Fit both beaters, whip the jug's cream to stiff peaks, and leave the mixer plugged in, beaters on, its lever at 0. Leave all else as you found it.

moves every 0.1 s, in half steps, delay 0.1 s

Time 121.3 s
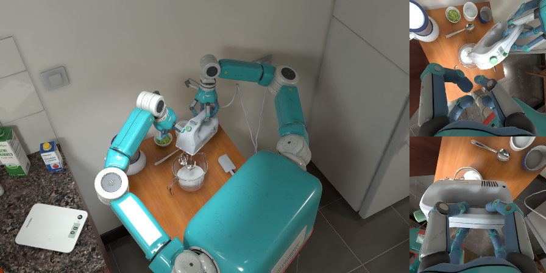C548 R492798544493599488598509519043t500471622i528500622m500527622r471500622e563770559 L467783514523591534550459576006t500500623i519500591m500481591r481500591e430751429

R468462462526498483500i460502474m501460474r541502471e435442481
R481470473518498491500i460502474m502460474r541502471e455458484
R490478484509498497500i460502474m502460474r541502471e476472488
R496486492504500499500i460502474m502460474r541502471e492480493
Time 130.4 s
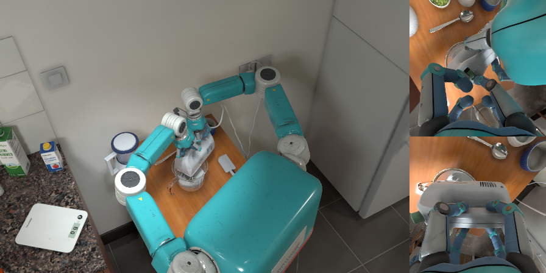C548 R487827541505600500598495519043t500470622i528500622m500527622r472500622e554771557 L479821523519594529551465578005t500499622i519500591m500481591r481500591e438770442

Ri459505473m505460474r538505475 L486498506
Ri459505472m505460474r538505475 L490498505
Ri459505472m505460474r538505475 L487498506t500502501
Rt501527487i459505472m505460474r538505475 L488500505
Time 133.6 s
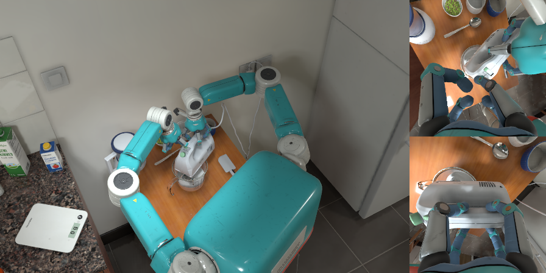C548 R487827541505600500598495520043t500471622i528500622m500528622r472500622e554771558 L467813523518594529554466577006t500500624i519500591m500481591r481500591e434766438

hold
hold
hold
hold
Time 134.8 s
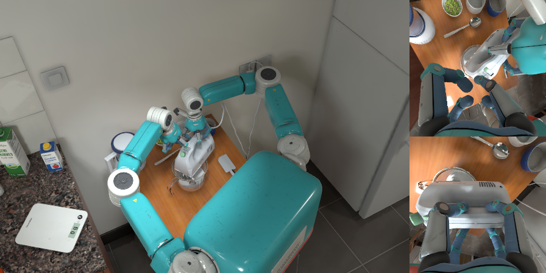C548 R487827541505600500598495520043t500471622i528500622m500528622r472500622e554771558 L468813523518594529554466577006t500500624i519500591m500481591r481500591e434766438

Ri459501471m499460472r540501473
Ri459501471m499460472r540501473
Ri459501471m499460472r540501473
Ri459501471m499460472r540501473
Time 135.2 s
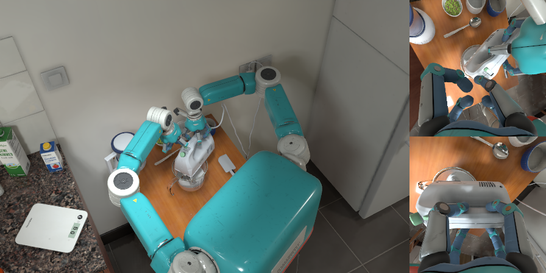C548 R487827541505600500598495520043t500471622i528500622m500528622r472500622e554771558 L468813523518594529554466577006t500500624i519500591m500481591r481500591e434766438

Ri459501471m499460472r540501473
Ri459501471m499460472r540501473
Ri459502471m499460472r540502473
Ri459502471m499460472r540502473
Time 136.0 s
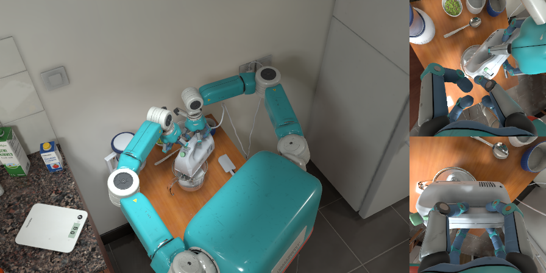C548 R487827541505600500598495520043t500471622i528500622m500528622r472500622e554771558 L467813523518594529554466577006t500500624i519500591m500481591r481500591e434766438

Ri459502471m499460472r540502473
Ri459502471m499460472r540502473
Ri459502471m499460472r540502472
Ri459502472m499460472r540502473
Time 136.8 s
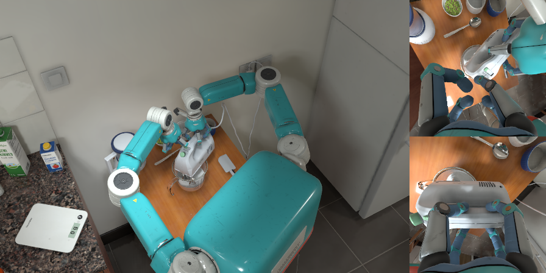C548 R487827541505600500598496520043t500471622i528500623m500528622r472500622e554771558 L468813523518594529554466577006t500500624i519500591m500481591r481500591e434766438

Ri459502472m499460472r540502473
Ri459502472m498460472r540502473
Ri459502472m498460472r540502473
Rt500528486i459502472m498460472r540502473
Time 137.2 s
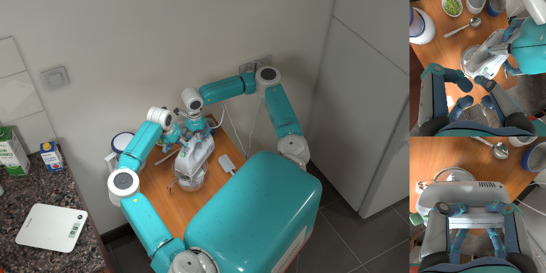C548 R487827541505600500598496520043t500471622i528500623m500528622r472500622e554771558 L468813523518594529554466577006t500500624i519500591m500481591r481500591e434766438

Ri459502472m498460472r540502473
Ri459502472m498460472r540502473
Ri459502472m498460472r540502473
Ri459502472m498460472r540502473
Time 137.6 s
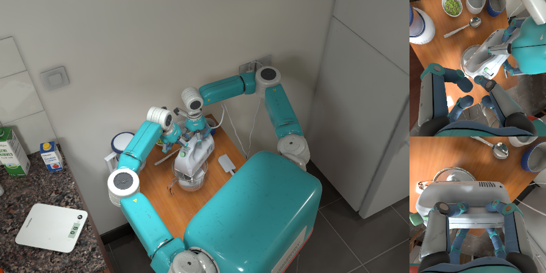C548 R487827541505600500598496520043t500471622i528500623m500528622r472500622e554771558 L468813523518594529554466577006t500500624i519500591m500481591r481500591e434766438

Ri459502472m498460472r540502473
Ri459502471m498460472r540502472
Ri459503471m498460472r540503472
Ri459503471m498460472r540503472
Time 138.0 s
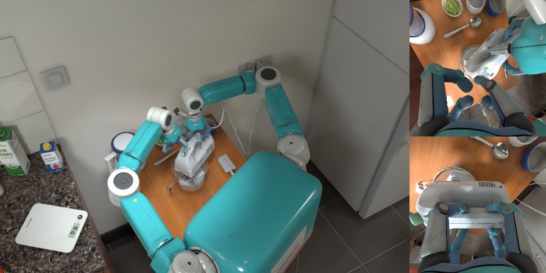C548 R487827541505600500598496520043t500471622i528500622m500528622r472500622e554771558 L468813523518594529554466577006t500500624i519500591m500481591r481500591e434766438

Ri459503471m498460472r540503472
Ri459503471m498460472r540503472
Ri459503471m498460472r540503472
Ri459503471m498460472r540503472
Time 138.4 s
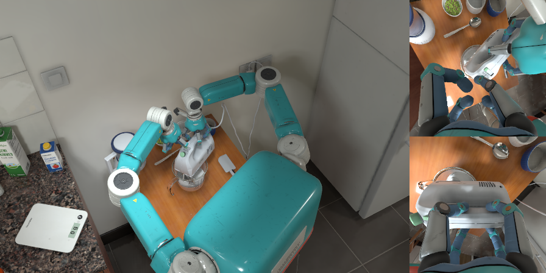C548 R487827541505600500598496520043t500471622i528500622m500528622r472500622e554771558 L468813523518594529554466577006t500500624i519500591m500481591r481500591e434766438

Ri459503471m498460471r540503472
Ri459503471m498460471r540503472
Ri459503471m498460471r540503472
Ri459503471m498460471r540503472
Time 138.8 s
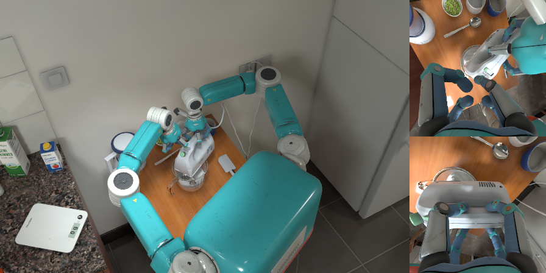C548 R487827541505600500598496520043t500471622i528500622m500528622r472500622e554771558 L468813523518594529554466577006t500500624i519500591m500481591r481500591e434766438

Ri459503471m498460471r540503472
Ri459503471m498460471r540503472
Ri459503471m498460471r540503472
Ri459503471m498460471r540503472
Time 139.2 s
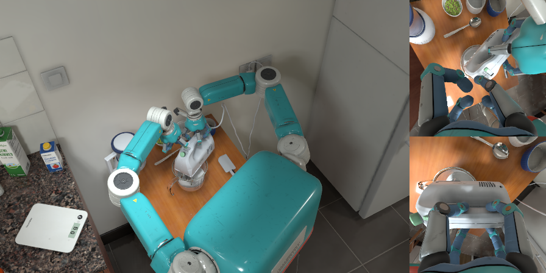C548 R487827541505600500598496520043t500471622i528500622m500528622r472500622e554771558 L468813523518594529554466577006t500500624i519500591m500481591r481500591e434766438

Ri459503471m498460471r540503472
Ri459503471m498460471r540503472
Ri459503472m498459472r540503472
Ri459503472m498459472r540503472
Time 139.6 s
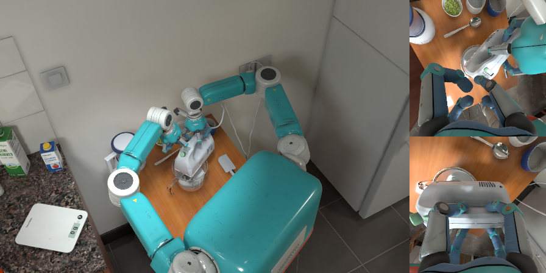C548 R487827541505600500598496520043t500471622i528500623m500528622r472500622e554771558 L467813523518594529554466577006t500500624i519500591m500481591r481500591e434766438

Rt500527487i459503472m498459472r540503472
Ri459503472m498459472r540503472
Ri459503472m498459472r540503472
Ri459503472m498459472r540503472
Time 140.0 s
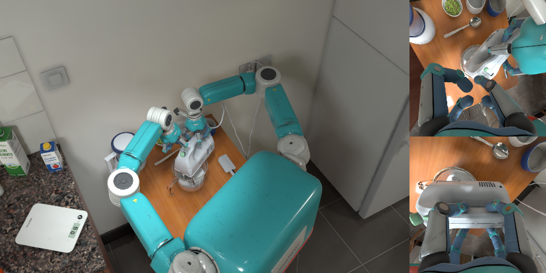C548 R487827541505600500598496520043t500471622i528500623m500528622r472500622e554771558 L468813523518594529554466577006t500500624i519500591m500481591r481500591e434766438

Ri459503472m498459472r540503472
Ri459503472m498459472r540503472
Ri459503472m498459472r540503472
Ri459503472m498459472r540503472
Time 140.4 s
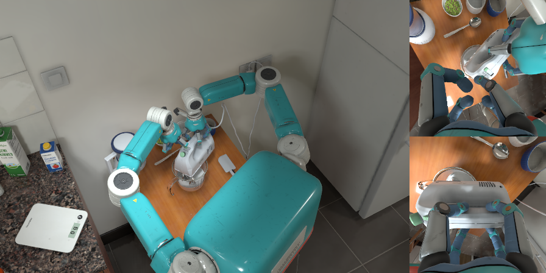C548 R487827541505600500598496520043t500471622i528500623m500528622r472500622e554771558 L467813523518594529554466577006t500500624i519500591m500481591r481500591e434766438

Ri459503472m498459471r540503472
Ri459503472m498459471r540503472
Ri459503472m498459471r540503472
Ri459503472m498459471r540503472
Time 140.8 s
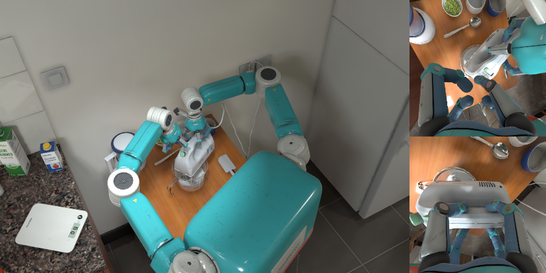C548 R487827541505600500598496520043t500471622i528500623m500528622r472500622e554771558 L468813523518594529554466577006t500500624i519500591m500481591r481500591e434766438

Ri459503472m498459471r540503472
Ri459503472m498459471r540503472
Ri459503472m498459471r540503472
Ri459503472m498459471r540503472
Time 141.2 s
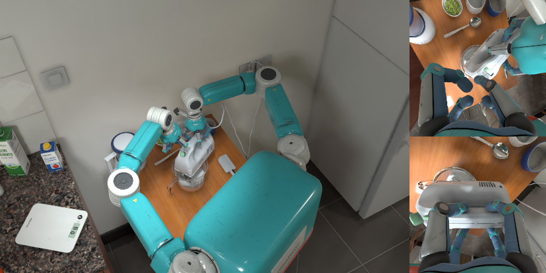C548 R487827541505600500598496520043t500471622i528500623m500528622r472500622e554771558 L467813523518594529554466577006t500500624i519500591m500481591r481500591e434766438

Ri459503472m498459471r540503472
Ri459503472m498459471r540503472
Ri459503472m498459471r540503472
Ri459503472m498459471r540503472
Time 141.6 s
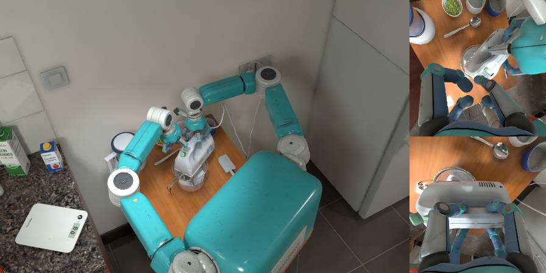C548 R487827541505600500598496520043t500471622i528500623m500528622r472500622e554771558 L468813523518594529554466577006t500500624i519500591m500481591r481500591e434766438

Ri459503472m498459471r540503471
Ri460503472m498459471r540503471
Ri460503472m498459471r540503471
Ri460503472m498459471r540503471
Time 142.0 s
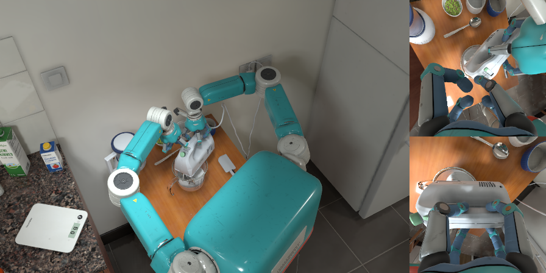C548 R487827541505600500598496520043t500471622i528500622m500528622r472500622e554771558 L468813523518594529554466577006t500500624i519500591m500481591r481500591e434766438

Ri460503472m498459471r540503471
Ri460504472m498459471r540503471
Ri460504472m498459471r540503472
Rt500526488i460504472m498459471r540503472
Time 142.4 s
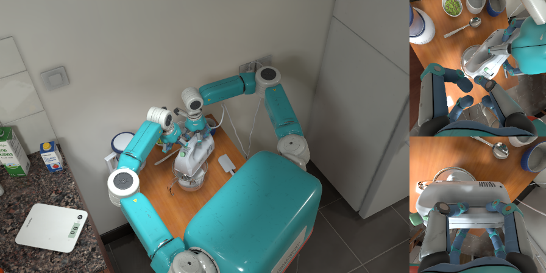C548 R487827541505600500598496520043t500471622i528500622m500527622r472500622e554771558 L468813523518594529554466577006t500500624i519500591m500481591r481500591e434766438

Ri460504472m498459471r540503472
Ri460504472m498459471r540503472
Ri460504472m498459471r540503471
Ri460504472m498459471r540503471
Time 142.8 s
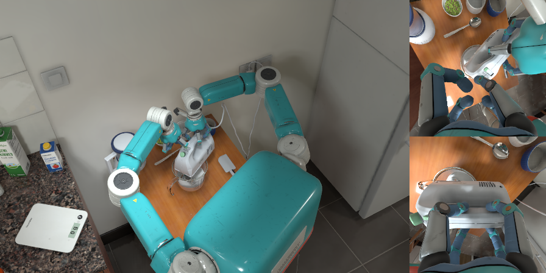C548 R487827541505600500598496520043t500470622i528500623m500527622r472500622e554771558 L467813523518594529554466577006t500500624i519500591m500481591r481500591e434766438

Ri460504472m498459471r540504471
Ri460504472m498459471r540504471
Ri460504472m498459471r540504471
Ri460504472m498459471r540504471
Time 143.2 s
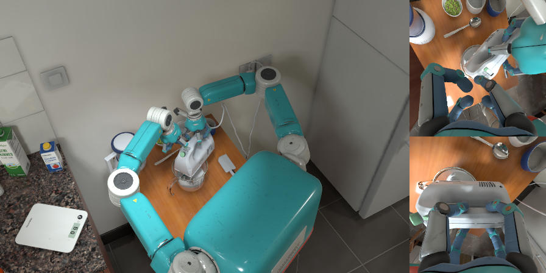C548 R487827541505600500598496520043t500470622i528500623m500527622r472500622e554771558 L468813523518594529554466577006t500500624i519500591m500481591r481500591e434766438

Ri460504472m498459471r540504471
Ri460504472m498459471r540504471
Ri460504472m498459471r540504471
Ri460504472m497459471r540504471
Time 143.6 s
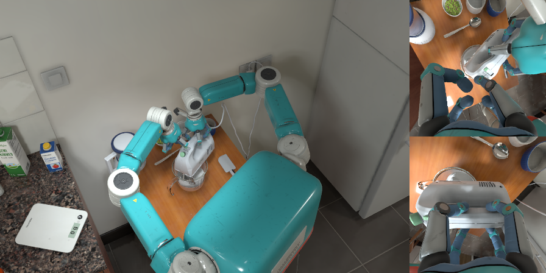C548 R487827541505600500598496520043t500470622i528500623m500527622r472500622e554771558 L467813523518594529554466577006t500500624i519500591m500481591r481500591e434766438

Ri460504472m497459471r540504471
Ri460504472m497459471r540504471
Ri460504472m497459471r540504471
Ri460504472m497459471r540504471
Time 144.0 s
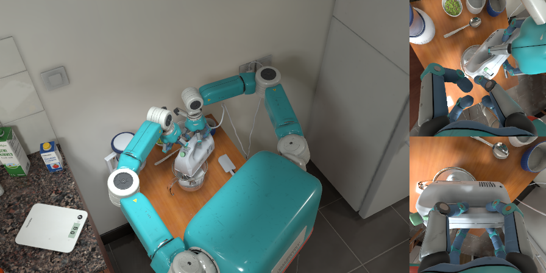C548 R487827541505600500598496520043t500470622i528500623m500527622r472500622e554771558 L468813523518594529554466577006t500500624i519500591m500481591r481500591e434766438

Ri460504472m497459471r540504471
Ri460504472m497459471r540504471
Ri460504472m497459471r540504471
Ri460504472m497459471r540504471
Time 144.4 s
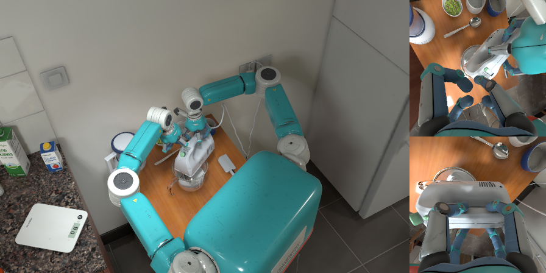C548 R487827541505600500598496520043t500470622i528500623m500527622r472500622e554771558 L468813523518594529554466577006t500500624i519500591m500481591r481500591e434766438

Ri460504472m497459471r540504471
Ri460504472m497459471r540504471
Ri460504472m497459471r540504471
Ri460504472m497459471r540504471
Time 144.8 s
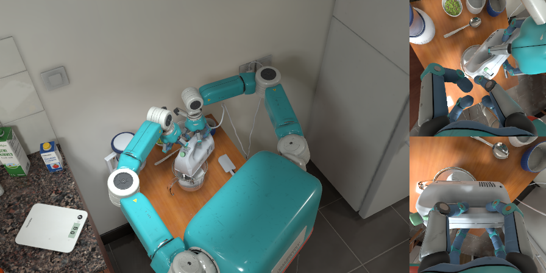C548 R487827541505600500598496520043t500470622i528500623m500527622r472500622e554771558 L468813523518594529554466577006t500500624i519500591m500481591r481500591e434766438

Ri460504472m497459471r540504471
Ri460504472m497459471r540504471
Ri460504473m497459471r540504471
Ri460504473m497459471r540504471
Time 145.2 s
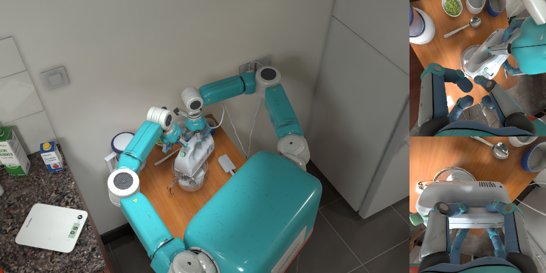C548 R487827541505600500598496520043t500470622i528500623m500527622r472500622e554771558 L468813523518594529554466577006t500500624i519500591m500481591r481500591e434766438

Ri460504473m497459471r540504471
Rt500526489i460504473m497459471r540504471
Ri460504473m497459471r540504471
Ri460504473m497459471r540504471
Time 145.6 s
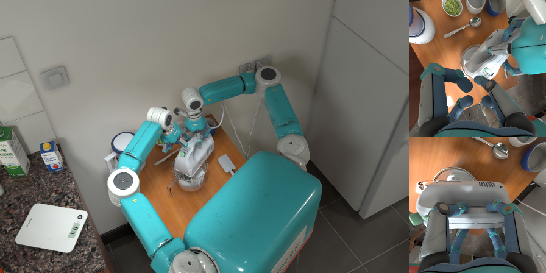C548 R487827541505600500598496520044t500470622i528500623m500527622r472500622e554771558 L468813523518594529554466577006t500500624i519500591m500481591r481500591e434766438

Ri460504473m497459471r540504471
Ri460504473m497459471r540504471
Ri460504473m497459471r540504471
Ri460504473m497459471r540504471
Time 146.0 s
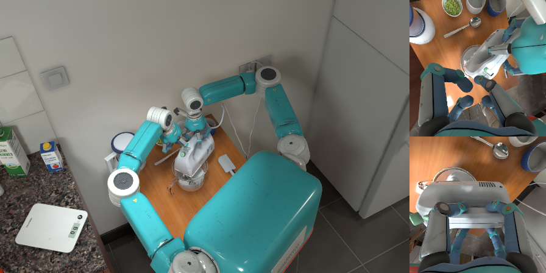C548 R487827541505600499598496520044t500470622i528500623m500527622r472500622e554771558 L468813523518594529554466577006t500500624i519500591m500481591r481500591e434766438

Ri460504473m497459471r540504471
Ri460504473m497459471r540504471
Ri460504473m497459471r540504471
Ri460504473m497459471r540504471
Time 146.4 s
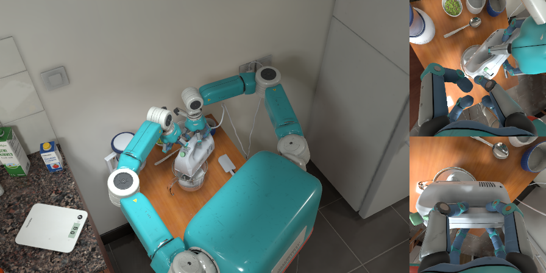C548 R487827541505600499598496520044t500470622i528500623m500527622r472500622e554771558 L468813523518594529554466577006t500500624i519500591m500481591r481500591e434766438

Ri460504473m497459471r540504471
Ri460504473m497459471r540504471
Ri460504473m497459471r540504471
Ri460504473m497459471r540504471
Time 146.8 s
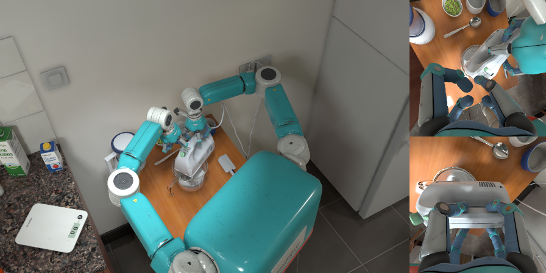C548 R487827541505600499598496520044t500470622i528500623m500527622r472500622e554771558 L468813523518594529554466577006t500500624i519500591m500481591r481500591e434766438

Ri460504473m497459471r540504471
Ri460504473m497459471r540504471
Ri460504473m497459471r540504471
Ri460504473m497459471r540504471
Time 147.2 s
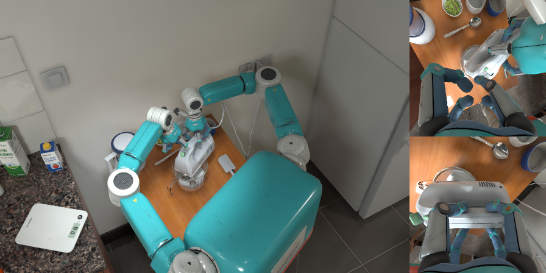C548 R487827541505600500598496520044t500470622i528500623m500527622r472500622e554771558 L468813523518594529554466577006t500500624i519500591m500481591r481500591e434766438

Ri460504473m497459471r540504471
Ri460504473m497459471r540504471
Ri460505473m497459471r540504471
Ri460505473m497459471r540504471
